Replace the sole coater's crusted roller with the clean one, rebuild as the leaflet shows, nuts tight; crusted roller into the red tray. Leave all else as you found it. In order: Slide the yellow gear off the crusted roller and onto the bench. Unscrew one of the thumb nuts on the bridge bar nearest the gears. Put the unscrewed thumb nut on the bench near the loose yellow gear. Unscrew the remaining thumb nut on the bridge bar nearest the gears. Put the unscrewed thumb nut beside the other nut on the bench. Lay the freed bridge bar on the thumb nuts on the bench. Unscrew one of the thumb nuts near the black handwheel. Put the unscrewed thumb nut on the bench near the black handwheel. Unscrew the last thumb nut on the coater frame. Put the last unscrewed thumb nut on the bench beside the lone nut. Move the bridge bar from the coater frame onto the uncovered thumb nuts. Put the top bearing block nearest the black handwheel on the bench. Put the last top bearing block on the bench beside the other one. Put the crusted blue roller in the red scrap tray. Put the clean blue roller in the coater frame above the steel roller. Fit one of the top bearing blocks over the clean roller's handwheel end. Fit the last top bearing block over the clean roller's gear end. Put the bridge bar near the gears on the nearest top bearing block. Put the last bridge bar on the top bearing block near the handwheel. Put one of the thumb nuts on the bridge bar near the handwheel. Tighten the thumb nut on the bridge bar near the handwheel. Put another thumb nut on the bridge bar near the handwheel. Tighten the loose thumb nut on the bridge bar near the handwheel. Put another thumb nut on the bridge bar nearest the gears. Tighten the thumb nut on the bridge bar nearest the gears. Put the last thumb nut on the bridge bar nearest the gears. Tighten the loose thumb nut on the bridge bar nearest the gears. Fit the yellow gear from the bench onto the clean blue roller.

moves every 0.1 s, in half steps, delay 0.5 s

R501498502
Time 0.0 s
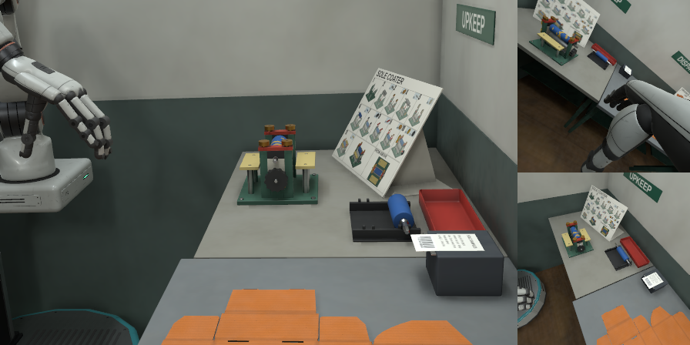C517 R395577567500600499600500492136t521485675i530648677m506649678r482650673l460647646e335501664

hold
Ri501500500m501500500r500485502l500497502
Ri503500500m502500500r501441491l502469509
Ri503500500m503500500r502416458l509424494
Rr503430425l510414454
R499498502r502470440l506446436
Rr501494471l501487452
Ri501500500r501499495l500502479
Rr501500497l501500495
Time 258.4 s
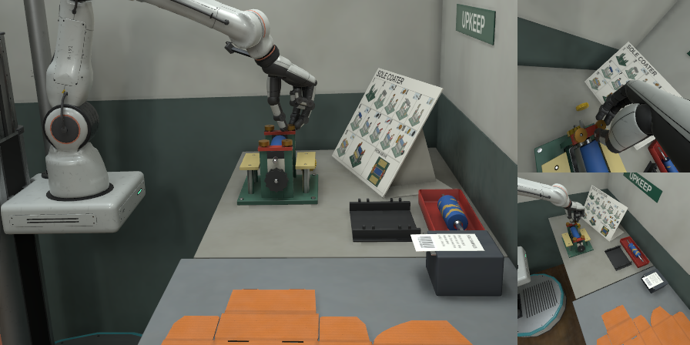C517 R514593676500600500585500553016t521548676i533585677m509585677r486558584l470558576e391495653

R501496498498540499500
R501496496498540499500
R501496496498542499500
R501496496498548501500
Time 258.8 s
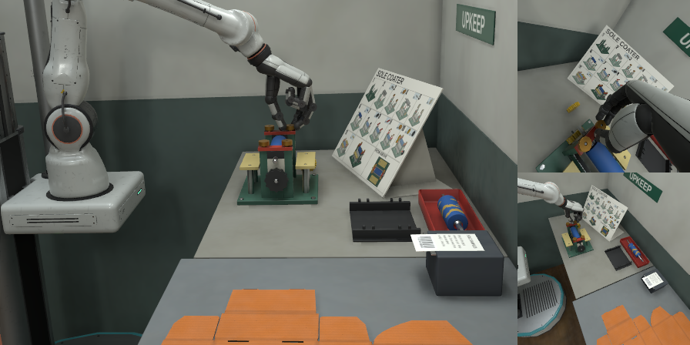C517 R514593676500600500597500523016t521548676i533585677m509586677r486559581l469559573e386495654

R501496496498556501500
R499496496498562499500
R499496496498570499500
R499498496498572501500
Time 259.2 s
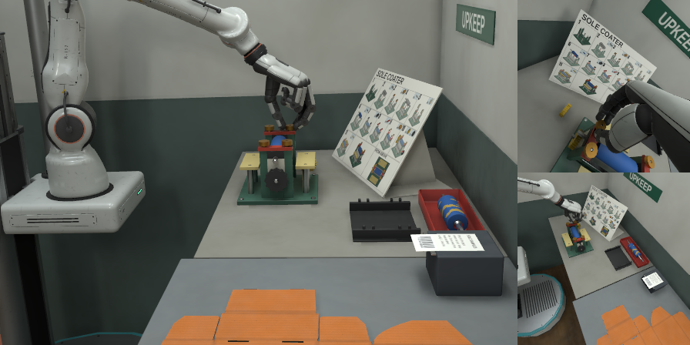C517 R514593676501600500600499493016t520548676i533585677m509586677r486560580l469559573e384494654

R498496494499574502500
R498496494499576502500t508533487i498487495m498483492r499501499
R497498495499574502500
R497498495499576502500
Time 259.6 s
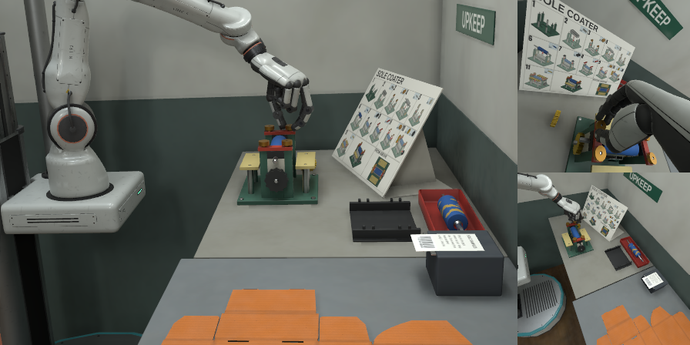C517 R514593676501600501589499454016t519548676i533584677m509586677r486560580l469559572e388495657

R497498495499576502500
R497498495499574502500t511532487r500501500
R497496495501576502500
R497498495501556502500
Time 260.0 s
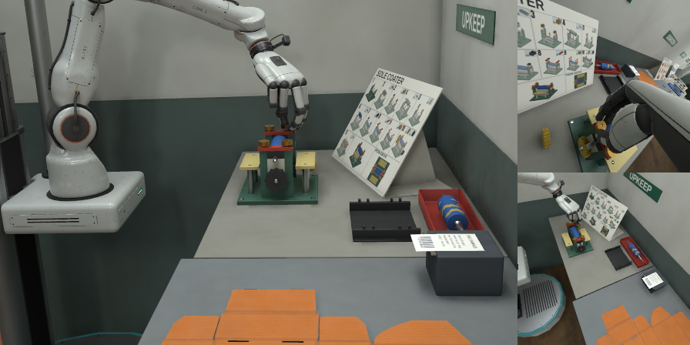C517 R514593677502600500551499414015t518548675i533583677m509587678r486560579l469559572e400498663

R497498495501524504500
Rt512531487
R495498495501502502500
hold
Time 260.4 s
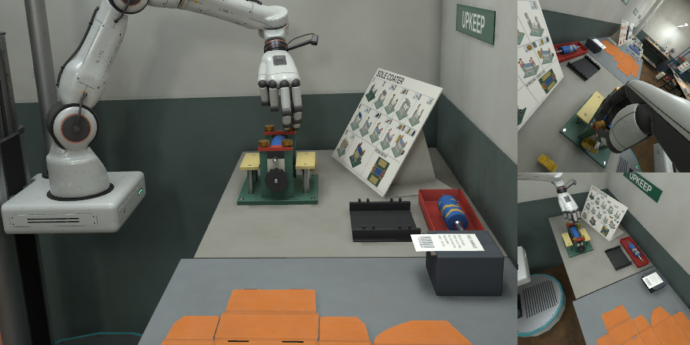C517 R514593677502600499497499400013t517549675i534582677m508585677r485561579l469559572e416506670

R498498499500500500500t513531488i496488495
hold
hold
hold
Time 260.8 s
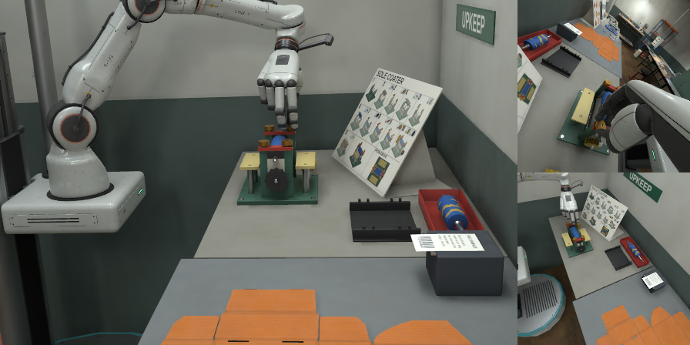C517 R515593676501600499473500404013t517550675i534583677m508585677r486561579l469559572e423511672

hold
R498498499500500500500
hold
hold
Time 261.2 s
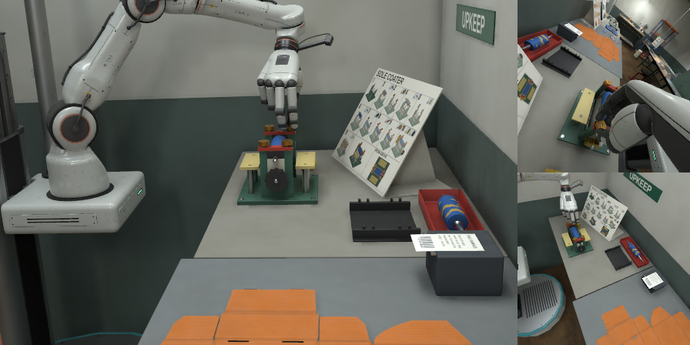C517 R515593677502600499474500404013t518550675i534583677m507585677r486561579l469559572e423511672

hold
R497498497t508520493i498491496m500489495
R495498495500504500500t502505499i499498499m500497499
R494496493t500499500i500501500m500501500
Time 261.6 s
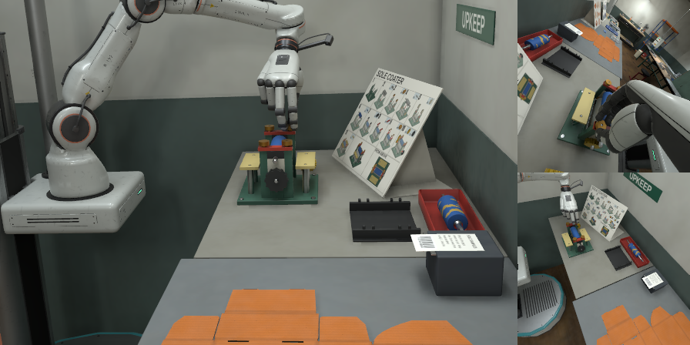C517 R515593677502600499474500403013t519550675i534584677m507585677r486561579l469559572e423511672

Rt500499500i500502500m500502500
R495498497501502502500t501499499i500502500m500502500
Rt501500499i500502500m500503500
Rt501495500i500506500m500505500r500499502l500499502
Rt502493501i500508501m501505501r500500505l500499505
Ri500506501r501498505l500498504
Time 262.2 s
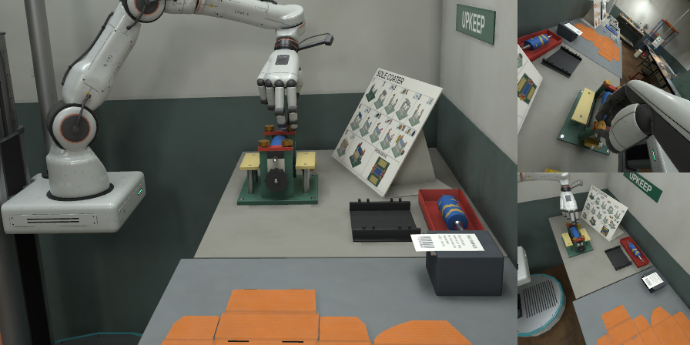C517 R515593676502600499473500404016t518548675i534585677m507586677r486561579l469559572e423511672

Rt501497501i500502501r500497509l501498507
Rm501501500l501499505
Rr499501505l501501504
R497496497r500500503l501500502
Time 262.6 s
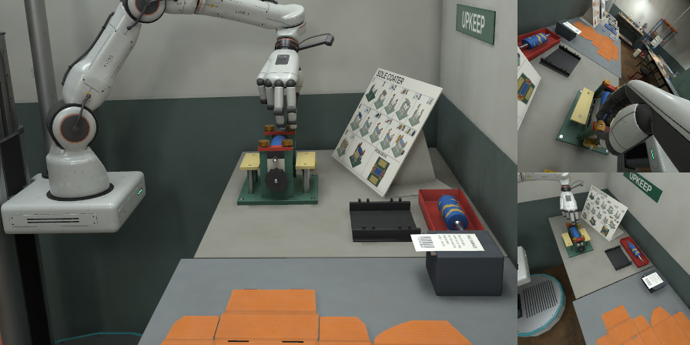C517 R514593676501600500472500404023t519545675i534588677m507590677r486561580l469559573e423511672

Rr500500503l501500502
R497494497r500499502
R498486499r500499502l500499502
R499476502498496501500t501496500i500504500m500505500r500499501
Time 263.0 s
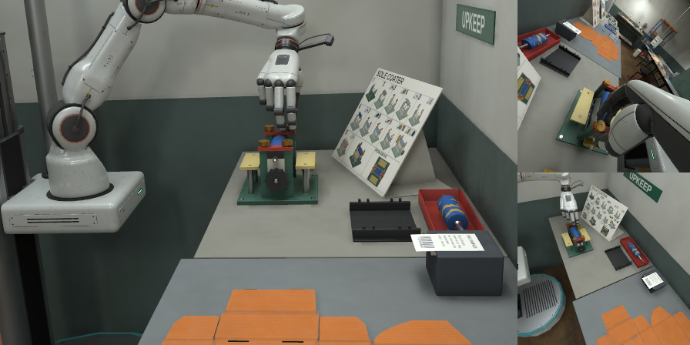C517 R514593676501600500472500404033t521539676i534594678m508593678r486558589l469556581e423511672

R504472514496480499500t501490500i500510500m500510500
R510476528494462500500t501488500i500513500m500513500l501500500
R517480547490444503500t500491500
R521490561489430505500m500504500
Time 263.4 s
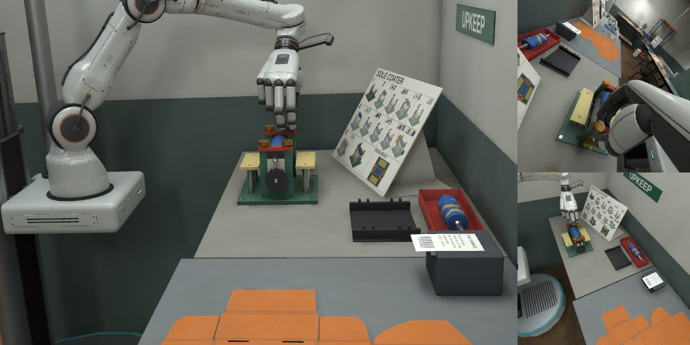C517 R514592676501600500473500404033t521539676i534594678m509594678r486558593l470557583e423511672

R524506566487424506500
R524518566488420508500
R521530563490420509500
R517542555490420511500
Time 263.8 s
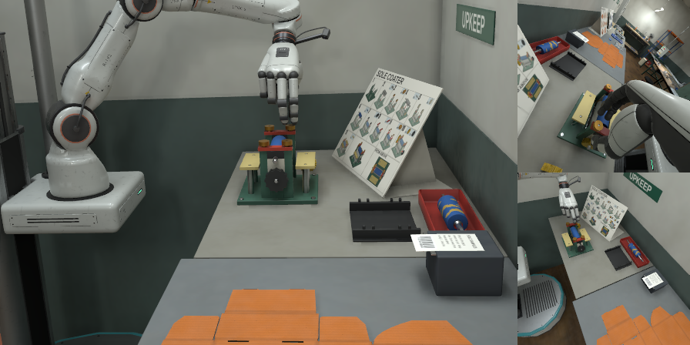C517 R515588679501600497487497401051t521530676i534603678m509603678r486557594l469556585e421510673

R515552548490420511500
R512558538491422513500
R510566528492422517500
R507570519493424519500
